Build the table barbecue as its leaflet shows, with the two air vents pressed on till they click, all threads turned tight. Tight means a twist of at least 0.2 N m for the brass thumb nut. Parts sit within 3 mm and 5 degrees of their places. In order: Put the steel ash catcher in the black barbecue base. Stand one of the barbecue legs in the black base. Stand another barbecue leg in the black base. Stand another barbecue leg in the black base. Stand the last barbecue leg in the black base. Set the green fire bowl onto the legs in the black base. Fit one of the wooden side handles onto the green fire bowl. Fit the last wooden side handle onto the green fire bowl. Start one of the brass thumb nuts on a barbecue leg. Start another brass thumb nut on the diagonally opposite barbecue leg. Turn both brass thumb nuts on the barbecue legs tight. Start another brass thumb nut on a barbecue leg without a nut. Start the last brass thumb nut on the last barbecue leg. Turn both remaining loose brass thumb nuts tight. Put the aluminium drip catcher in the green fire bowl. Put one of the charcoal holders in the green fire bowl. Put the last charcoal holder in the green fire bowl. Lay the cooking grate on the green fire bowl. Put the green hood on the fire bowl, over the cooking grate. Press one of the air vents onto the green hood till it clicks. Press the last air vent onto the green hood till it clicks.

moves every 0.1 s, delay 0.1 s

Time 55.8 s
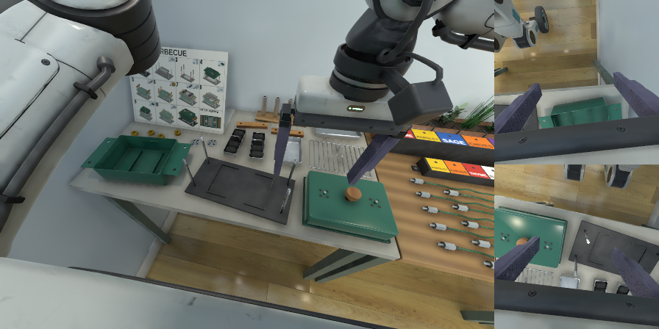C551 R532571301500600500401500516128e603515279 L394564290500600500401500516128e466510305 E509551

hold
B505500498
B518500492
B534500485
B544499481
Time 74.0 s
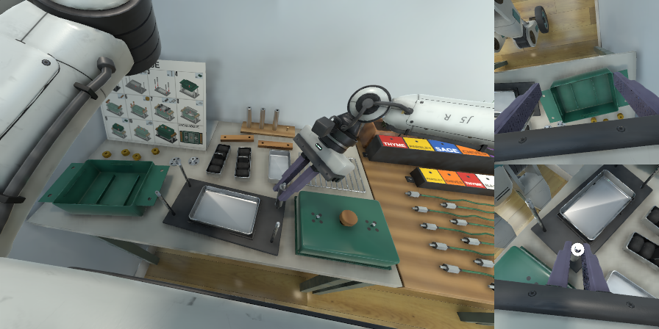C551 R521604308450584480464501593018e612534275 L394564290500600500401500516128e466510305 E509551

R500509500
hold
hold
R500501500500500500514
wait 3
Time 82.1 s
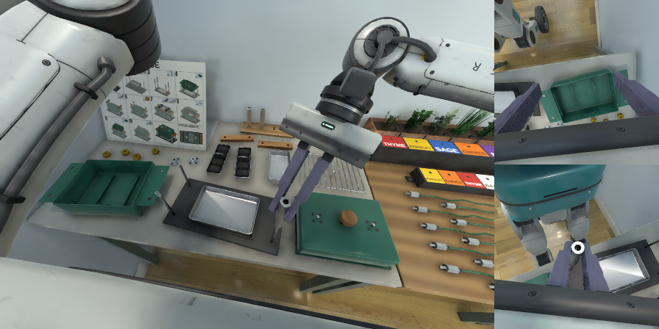C551 R515575283460577450422500563018e606529279 L394564290500600500401500516128e466510305 E509551

hold
hold
R500516500
R500533500
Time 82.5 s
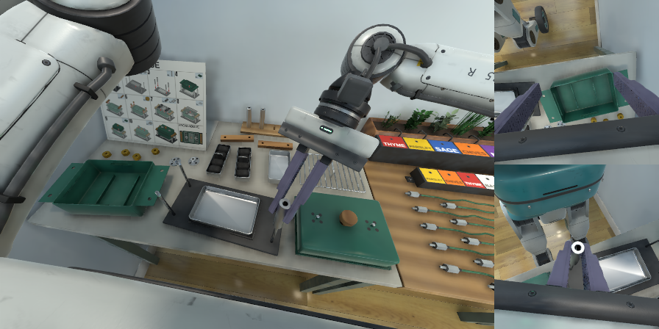C551 R515576283460577450422500563018e606529279 L394564290500600500401500516128e466510305 E509551

R500541500e500517501
R500543500e500517500
R500543500e498519501
R500540500e499519500
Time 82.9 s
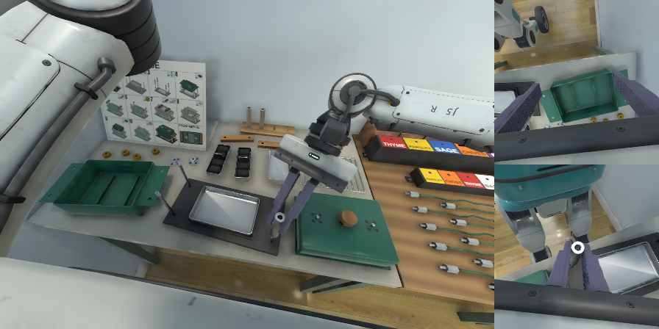C551 R515593283460576449422501563018e606537279 L394564290500600500401500516128e466511305 E509551

R500530501e499513500
R500520500
R500509500
R500503500
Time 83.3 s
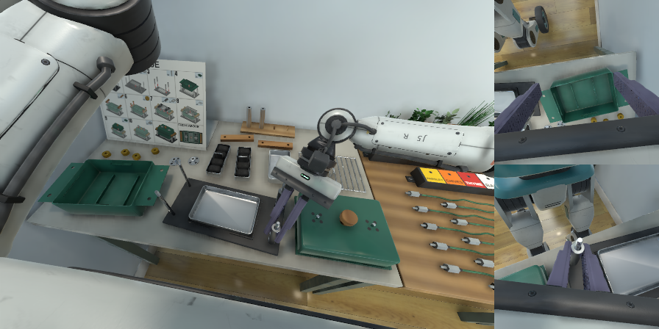C551 R515606283460576450422500563018e605543280 L394563290500600500401500516128e466510305 E509551

hold
hold
R500500500500500500514
hold
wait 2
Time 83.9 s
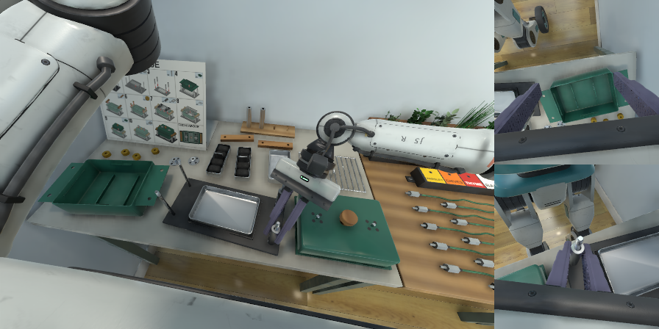C551 R515607283460576450422500563030e605543280 L394563290500600500401500516128e466510305 E509551

hold
hold
R500492500 L500501502500506500500
R500477500 L500502505500517500500
R500461503500502500500 L499503507500527500500
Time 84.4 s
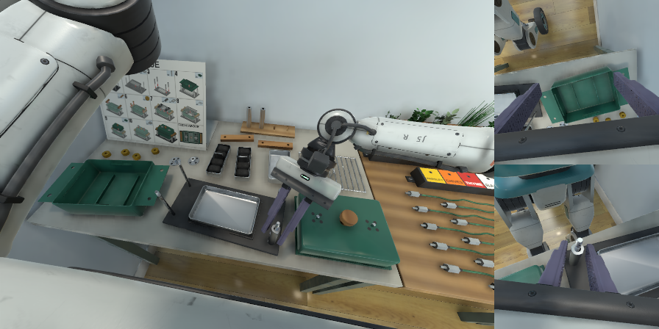C551 R515604283460576450422500563032e606542279 L394564290500600500403500523128e466510305 E509551

R499449508500504500500 L499504509500535500500
R498445517500508500506 L499504511500540500500e504488494
R498447530499515501500 L500505512500542500500e504487493
R497454543499522501500 L500505512500542500500
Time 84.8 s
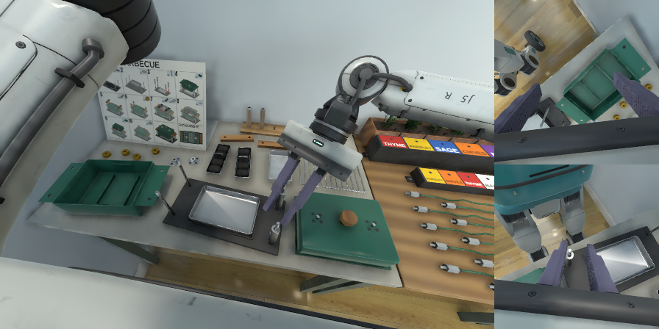C551 R514583289455577454429500570032e607534279 L394566294500600500429500570128e468507303 E509551

R496465555499527501500e501483497 L499505511501541500500
R495476563499531502500e500487498 L499506511501541500500
R495487568499533503500e500494499 L499506511500541500500
R497495570500535502500e498496501 L499506511500542501500
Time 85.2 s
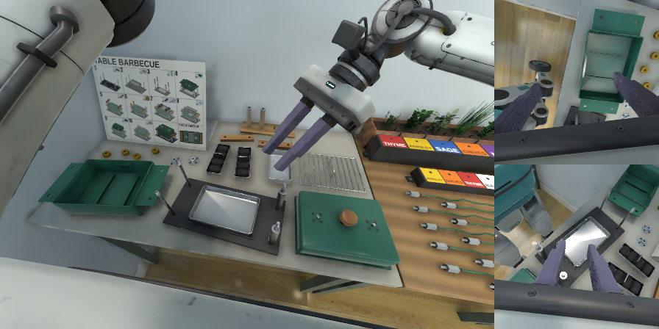C551 R512569314438575476464500593038e608526278 L394568299501600500484500599128e468502301 E509551

R498503571500535502500e496495502 L499507511501542500500
R498508571500535502500e493498505 L499508511500541500500
R499511572501535502500e490497507 L499508511500541500500
R501515571502535502500 L499510510500537500500
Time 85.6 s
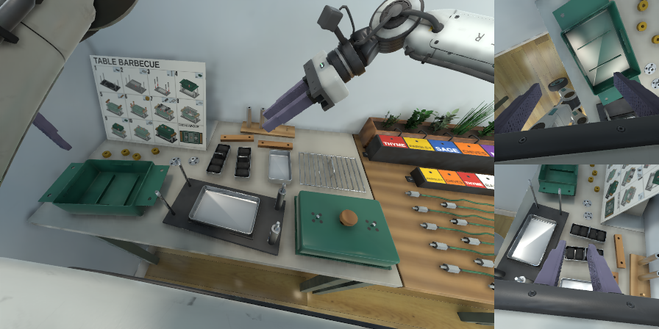C551 R511570344432573509515501599038e605524279 L393571304500600500546500589128e468499299 E509551

R502517570502535501500 L499511508501529500500
R502520568502534501500 L500509505501518500500
R502523567502534501500 L500504502500508500500
R503525566502533501500
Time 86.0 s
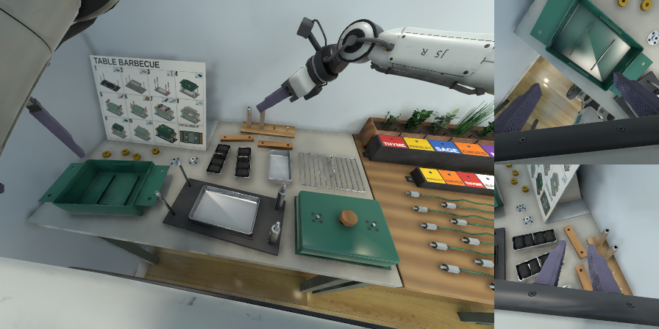C551 R512577374444571543562501579038e596522285 L393575307500600500575500566128e467497298 E509551

R504526564503532501500
R504527555503529500500
R503524543503523500500
R502517527502514500500
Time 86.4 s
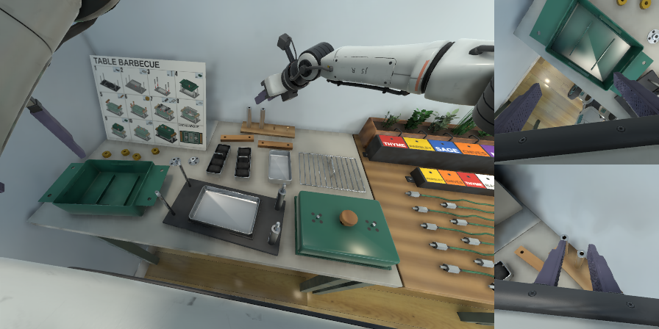C551 R514588400468569565590501544038e575523293 L393575307500600500576500565128e467497298 E509551

R501509512501506499500
hold
hold
hold
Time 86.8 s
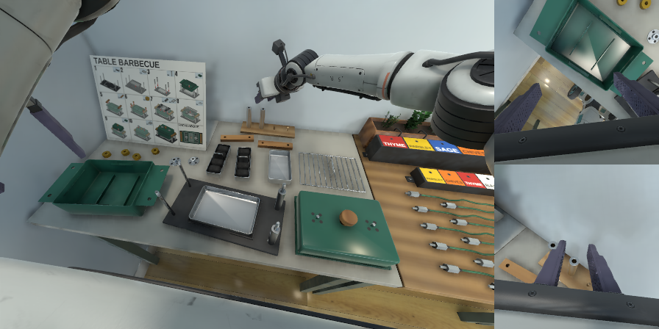C551 R514591405474569568593500536038e566527295 L393575307500600500576500566128e467497298 E509551

hold
hold
R500501499
hold
R500501500
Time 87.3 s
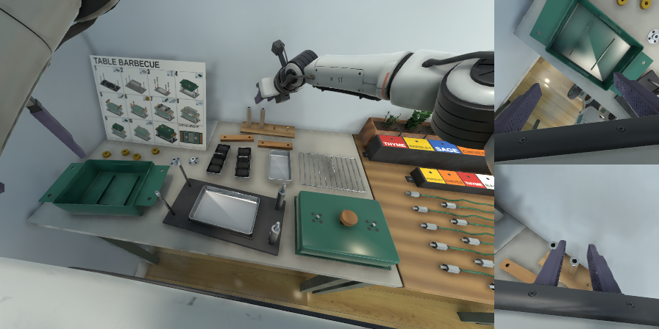C551 R514591405474568568593500536038e566527295 L393575307500600500576500566128e467497298 E509551

hold
hold
R500511499
R501523499
R501528500
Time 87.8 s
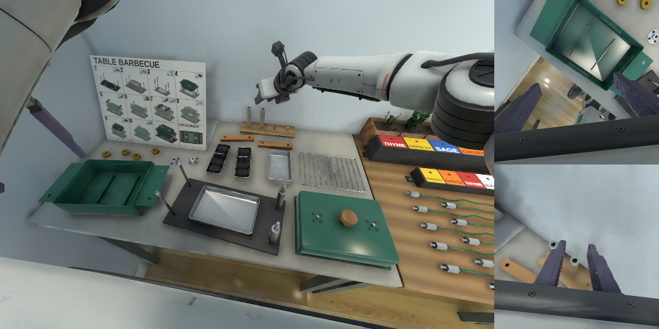C551 R514593405474568568593500536038e566527295 L393575307500600500576500566128e467497299 E509551

R501528501
R500523501
R499517500500500500462
R500509500
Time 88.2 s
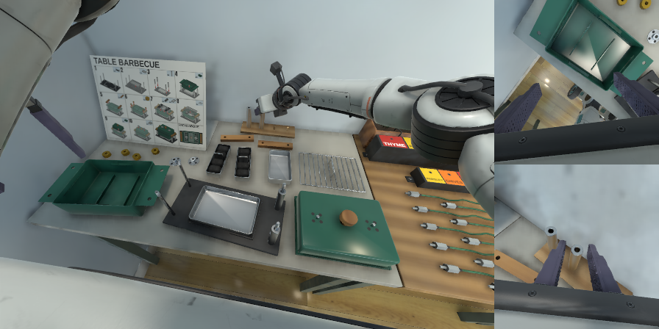C551 R514605405474569568593500536038e564535295 L393575307500600500576500566128e467497298 E509551

R500504500
hold
hold
hold
R499487499e500487500
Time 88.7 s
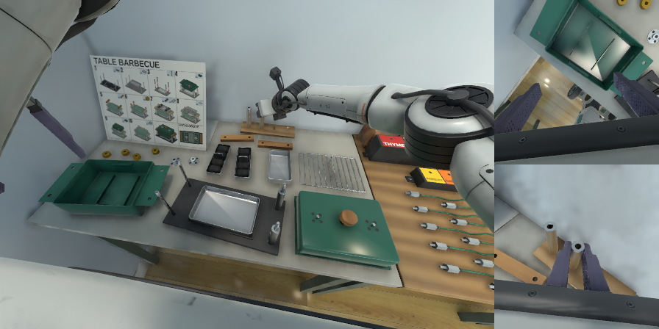C551 R514607405474568568593500536019e564537295 L393575307500600500576500566128e467497298 E509551

R497474496500499500500
R485469483500493500500
R472473468500487501500
R465475460500484500500
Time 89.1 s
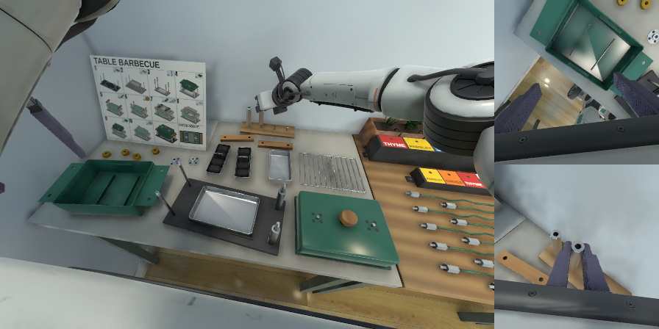C551 R512599401471568567592500540019e567528295 L393575307500600500576500566128e467497298 E509551

R461477455500482500500
R459479453500481500500
R459480453500481500500
R460480453499481501500
